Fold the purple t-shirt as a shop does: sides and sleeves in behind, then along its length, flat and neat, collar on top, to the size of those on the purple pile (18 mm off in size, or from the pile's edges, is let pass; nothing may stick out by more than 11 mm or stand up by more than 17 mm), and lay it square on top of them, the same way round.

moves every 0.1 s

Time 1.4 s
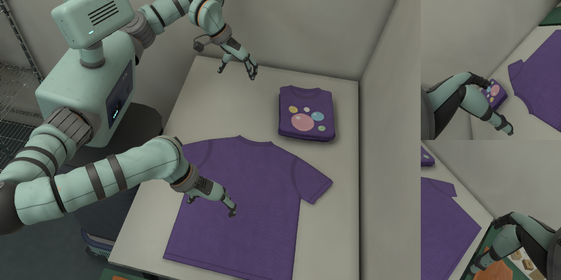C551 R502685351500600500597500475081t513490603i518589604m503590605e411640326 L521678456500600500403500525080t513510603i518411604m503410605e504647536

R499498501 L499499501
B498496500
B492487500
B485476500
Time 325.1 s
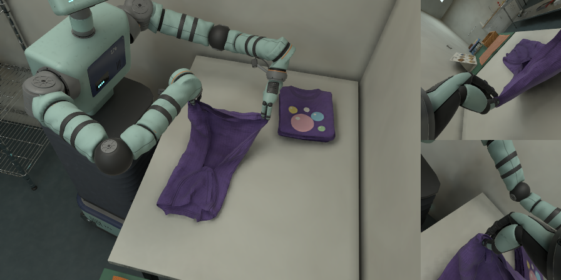C551 R489716465501600503528497596000t513534603i518546605m503547604e442676379 L547716450497599489521512597000t514465602i518451605m504453604e510698528

R504512520495500502500 L504512519496500500500
R504513520494500501500 L504514520496500501500
R504515520494500501500 L504515519496500501500
R503516519494500502500 L504516518496500501500
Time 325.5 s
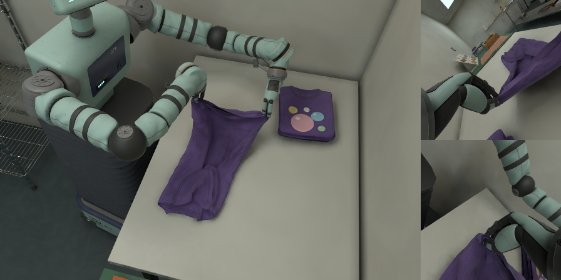C551 R491723473498600494528506596000t513534603i518546605m503547604e449675389 L549723459496598482521518596000t514465602i518451605m504453604e508704535

R503517518494500501500 L503517518497500501500
R503519517495500501500 L502519517497500501500
R503519516495500501500 L502519516496500501500
R503519515495500501500 L503519515496500501500
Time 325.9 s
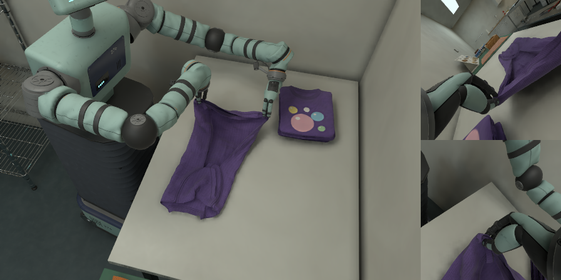C551 R493732481496599486527515595000t513534603i518546605m503547604e455677399 L551732466495597476521524595000t514465602i518451605m504453604e505710541

R502519514495500501500 L503519514497500501500
R502518513495500501500 L501519512497500500500
R502517512496501501500 L501517511497500500500
R501516511497501500500 L501515511
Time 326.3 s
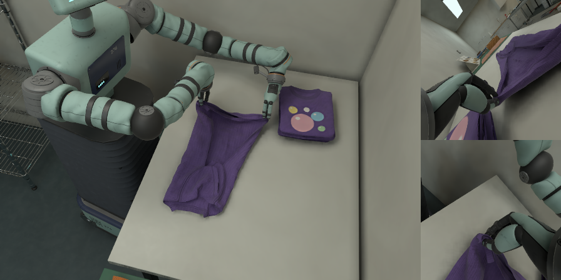C551 R494741486493598479528522594000t513534603i518546605m503547604e458679409 L552741471494596472520529594000t514465602i518451605m504453604e502715544

R501515509497500500500 L501514509499500500500
R501513508497500500500 L501512508498500500500
R500511506498500500500 L500510506
R499505503 L499505503
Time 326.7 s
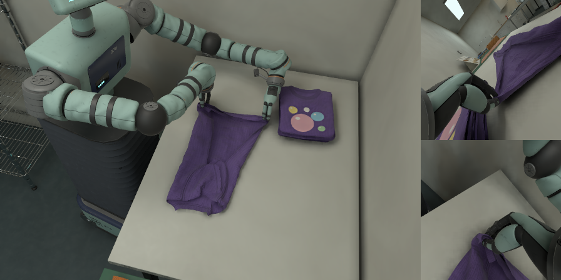C551 R495746489493597475527526593000t513534603i518546605m503547604e460682415 L553747475494595470520531593000t514465602i518451605m504453604e501718545

L499500501500500500500
hold
hold
hold
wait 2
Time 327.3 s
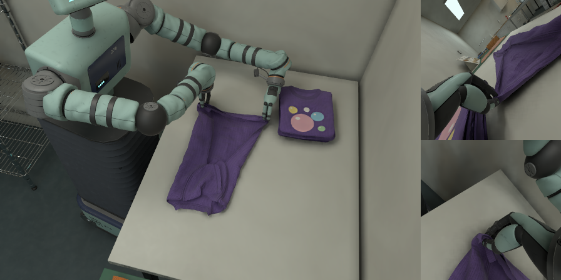C551 R495747489493597475527526593000t513534603i518546605m503547604e460683415 L553747475494595470520531593000t514465602i518451605m504452604e501718545

R498499501499500501500 L499498500499500500500
R498500502497500501500 L500499501498500500500
R498500503496501501500 L501500502497500501500
R498500504496501501500 L501500503496500501500
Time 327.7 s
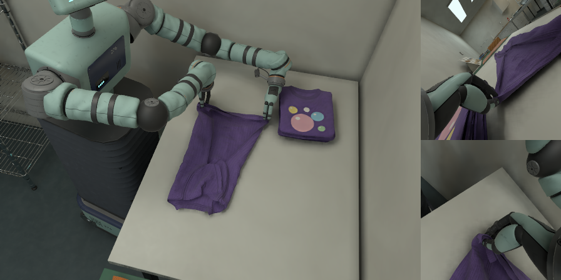C551 R495747490491595471528530591000t513534603i518546605m503547604e460682418 L554747475493594466520534592000t514465602i518451605m504452605e500718545

R497500504495501502500 L501500502496500501500
R497499504494501502500 L502500502496500501500
R497500504495501501500 L502499503495500501500
R498500504495501501500 L501500503495500501500
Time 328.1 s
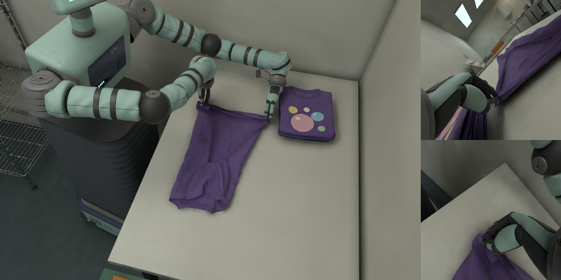C551 R494748492488593464528538588000t513534603i518546605m503547604e461680424 L555748476491591460519541589000t514465602i518451605m504452605e500718544

R497500504495501502500 L501500502496500500500
R497500503495501501500 L502499502496500500500
R497500503496500501500 L501499502497500501500
R498499502497500501500 L500499502498500501500
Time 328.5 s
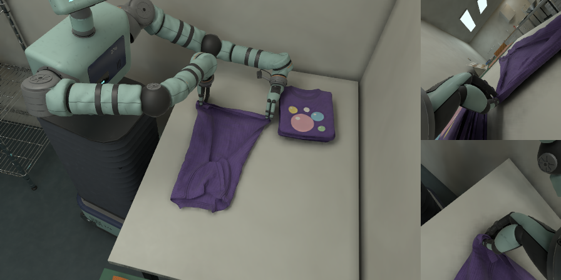C551 R493748494486589458528545585000t513534603i518546605m503547604e461679429 L556748477490589455519546587000t514464602i518451605m504452605e500719543

R498499501
hold
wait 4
R498498499
hold
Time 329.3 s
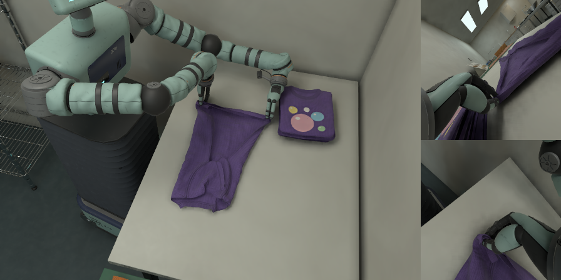C551 R493748494486589457528545585000t513534603i518546605m503547604e461679430 L556748478490588455519547586000t514464602i518451605m504452605e500719543

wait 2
Rt501511496i499492497m501497499 Lt500492497i499509497
R499498500t500504499i499497499m501500500 L499496500t500499499i499504498m500500499
R500497501501500500500t500496501i500504501m500504501 L499495500501500499500t499506502i499498500m500496501
Rt500494501i500505501 L498496501t499508502i500497500
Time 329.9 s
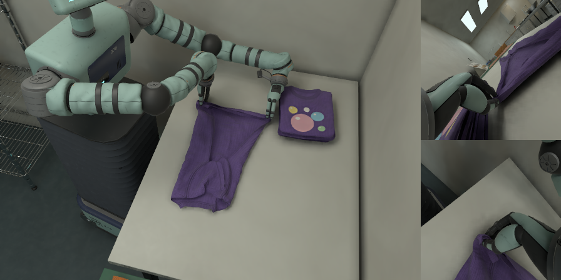C551 R493748494486589457528545585001t513533604i518546605m504547604e461679430 L557748478490589455519546586001t514466603i518452605m504452604e500718543

R499497502501500499500t500490501i500509501m500507501 L498496501t499511502i500493501m500493501
R499497502502500499500t500495500i500503500m500502500 L498496502501500500500t500506501i500497501m500497500
R500497502502500499500t500494500i500505500m500505500 L498496502502500499500t500507500i500494500m500495500
R500497502502500499500t500498500i500501500m500501500 L498496502503500499500t500502500i500499500m500499500
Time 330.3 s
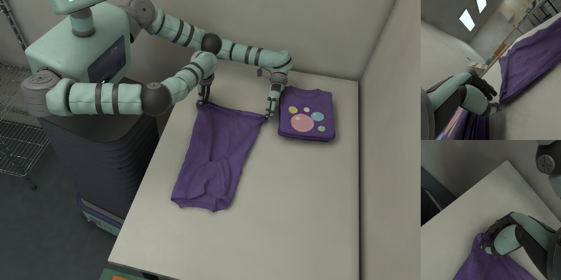C551 R494747495486590459528543586015t513525604i518553606m504553605e461679430 L556747478491590457519544587017t513476605i518446606m504446605e500718544

R499497503503500499500t500494500i500506500m500506500 L499496503503500499500t500506500i500494500m500494500
R499497504505500498500t500498500i500502500m500502500 L499496504504500499500t500502500i500498500m500498500
R500497504505501498500t500494500i500506500m500506500 L499497504505500499500t500506500i500494500m500494500
R500497503505501498500t500498500i500502500m500502500 L499496503505500499500t500501500i500499500m500499500
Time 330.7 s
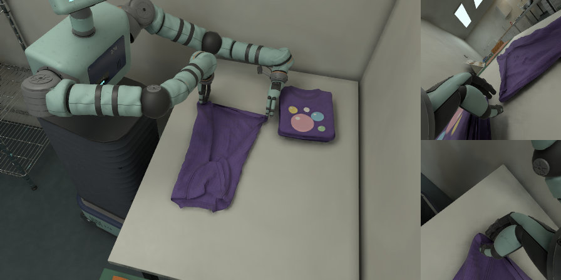C551 R494747497488593465529537588024t513521604i518558606m503558605e461680428 L557746480492592462520539590026t513480605i518441606m503441605e501717546

R499496501505500498500t500494500i500505500m500505500 L498495502505500499500t500506500i500495500m500494500
R498494499506500498500t500498500i500502500m500502500 L497495501506500498500t500502500i500499500m500498500
R498492497508501497500t500495500i500504500m500504500 L496493499507500498500t500505500i500495500m500495500
R499490495509501497500t500498500i500502500m500502500 L495490497507500499500t500502500i500498500m500499500
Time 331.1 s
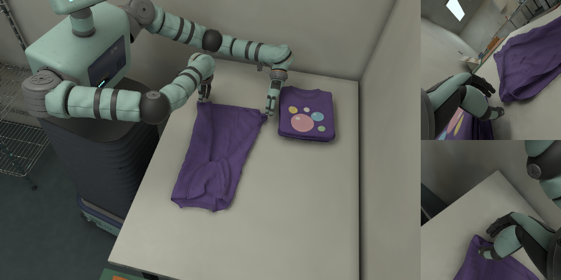C551 R494745497491596472531529591032t513517604i518562606m503562605e461681423 L556745481494595469521531593033t513484605i518438606m503437605e502715547

R500488494509501497500t500496500i500504500m500504500 L494487496507500499500t500504500i500496500m500496500
R499487493508502497500t500498500i500502500m500502500 L493486496506500498500t500502500i500498500m500499500
R499486492507502497500t500497500i500503500m500503500 L493487496506500498500t500503500i500497500m500497500
R499487492506501498500 L494487496505500499500
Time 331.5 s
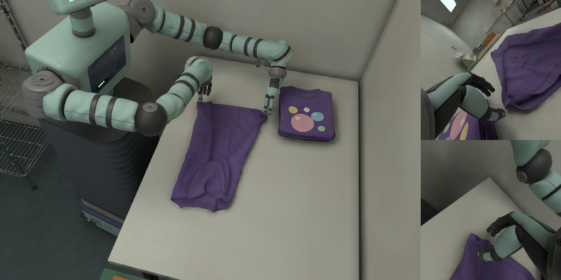C551 R495741495495599485534516593039t512514604i518565606m503565605e459682413 L555741480496598479521521595040t512487605i518434606m503434605e503713548

R499491495504500499500m500501500 L495492497
L497496498
hold
L499498500
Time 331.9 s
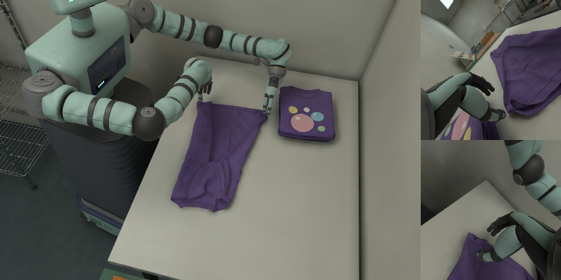C551 R495738494496599490535511593042t512512604i518567606m503567605e459683411 L553738479496598482521518596043t512488605i518433606m503432605e503712548

hold
hold
hold
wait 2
R500500501500498500500t500501500i500499500m500499500
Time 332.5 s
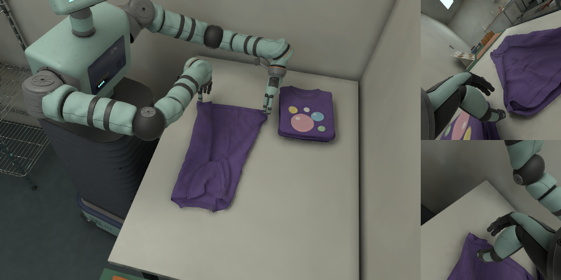C551 R495738494496599490534511593042t512512604i518567606m503567605e459683411 L554738479496598482521518596043t512488605i518433606m503432605e503712548

R502502503500496500500
R503504503500495500500t501505500i500497500m500498500
R503505504500494499500t500502500m500498500
R503505504501493499500t500503500i500497500
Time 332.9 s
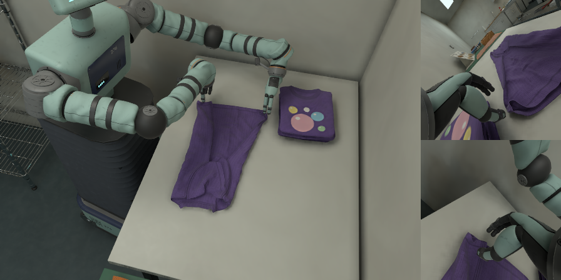C551 R497741496497599490526511596037t513515604i518564606m503565605e459684414 L554738479496598482521518596043t512488605i518433606m503432605e503712548

R503505504501492500500t500507499i500494499m500497499
R502506504500491500500t500501500i500498500m500499500
R502506503500491500500t500505499i500495499m500497499
R502506502500491500500t500499500i500499500m500500501
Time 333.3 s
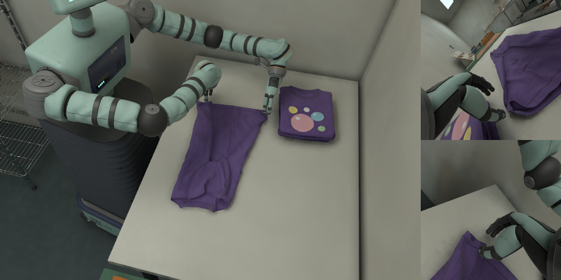C551 R499743497498599490515510598030t513519604i518560605m503563605e459687418 L554738479496598482521518596043t512488605i518433606m503432605e503712548

R501506501500491499500t500504500i500497500m500499500
R500506501500493499500t500499501i500502501m500499501
R499505500500496500500i500502500m500498500
R498504500500498500500
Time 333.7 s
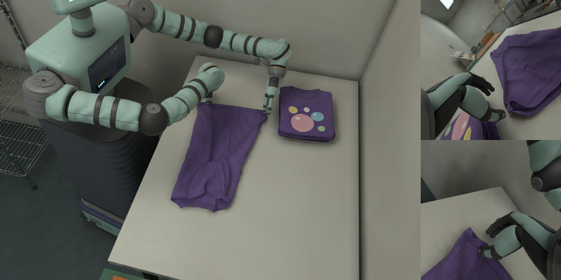C551 R499747498499599490504510599029t513519605i518560605m503561605e460689420 L554738479496598482521518596043t512488605i518433606m503432605e503712548

R498504500t500499500
R499504499
R499503499
R498502500
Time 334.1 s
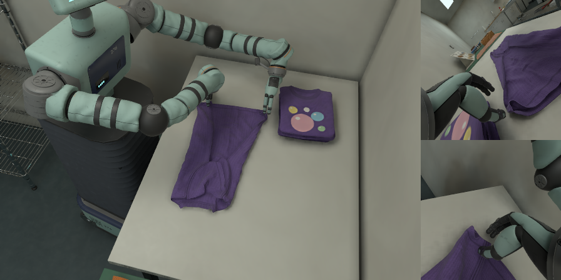C551 R500749498499599490504510599030t513518605i518561605m503561605e459690421 L554738479496598482521518596043t512488605i518433606m503432605e503712548

R498502500t500502500i500498500m500498500
R498501499499500500500t500504500
R499499498t500502500m500498500
R499498498499500500500t500502500i500499500
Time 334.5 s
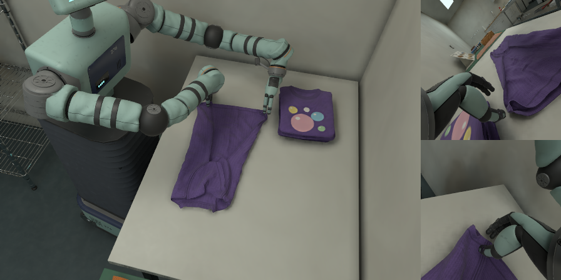C551 R500750497499599489503511599025t513521604i518559605m503559605e459691421 L554738479496598482521518596043t512488605i518433606m503432605e503712548

R498498497498500500500t500506498i500496499m500497499
Rt500503500i500496500m500497500
R498499498499500500500t500503500i500498500m500499500
R498499497498499500500t500499501m500499501
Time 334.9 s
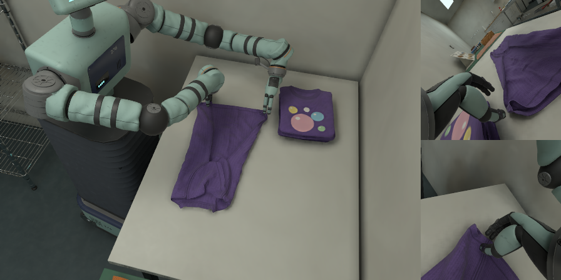C551 R499750496499599486503514599019t513525604i518556605m504556605e459690421 L554738479496598482521518596043t512488605i518433606m503432605e503712548

Rt500503500i500496500m500495500
R499498498499500500500t500502500i500498500m500499500
R499498498t501507498i500495499m500497499
R499498498t500503500i500497500m500496500
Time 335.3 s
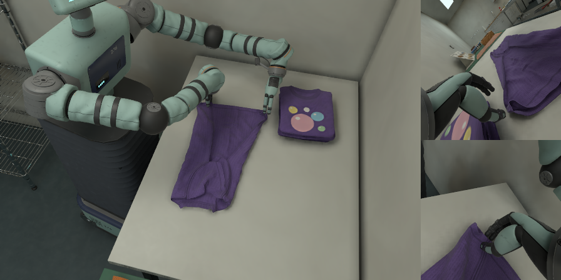C551 R499750496499599485503515599013t513527604i518553605m504554605e460689421 L554738479496598482521518596043t512488605i518433606m503432605e503712548

R498498497t500502500i500499500m500498500
R498498497t500505499i500497499m500498499
R498498498t501512496i500492497m500496498
R498497498501501499500
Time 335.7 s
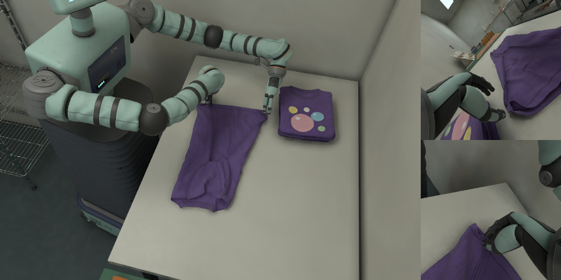C551 R499750495499599485503515599003t513533603i518548604m504550604e460689420 L554738479496598482521518596043t512488605i518433606m503432605e503712548

R499497498
R499498498501500500500i499496499
Rm500498500
hold
Ri500495499
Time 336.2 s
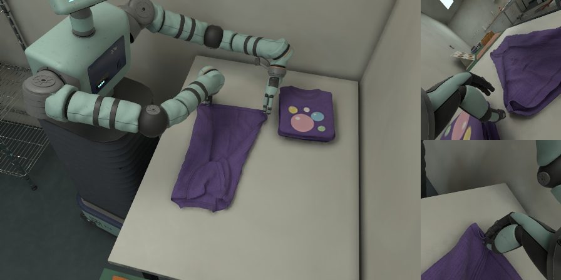C551 R499750494499599486504514599000t513535602i518547604m503547604e459689419 L554738479496598482521518596043t512488605i518433606m503432605e503712548

Rt501507498
Rm500498499
Ri500494498
Rt501508497m500497499
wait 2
Rt500508497
R499497499
R501495499499501500500
